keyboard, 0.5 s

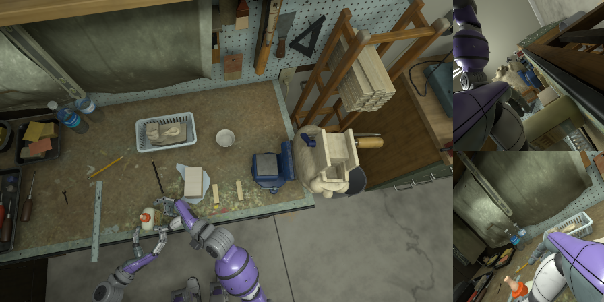R -230 802 79, -95 31 -11, -11 0 99, 41, tips 15 9 125, 15 85 125, 6 44 74, -10 40 66. L -277 895 38, 0 3 100, -100 0 0, 65, tips 15 -6 125, 21 -87 126, 4 -86 125, -12 -86 122. Camera 983, -1 94 35, 100 1 0

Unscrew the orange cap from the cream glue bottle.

R> x1 L> f6 w24 q1 x15 thumb 0 -5 0 index 0 7 0 middle 0 7 0 ring 0 7 0
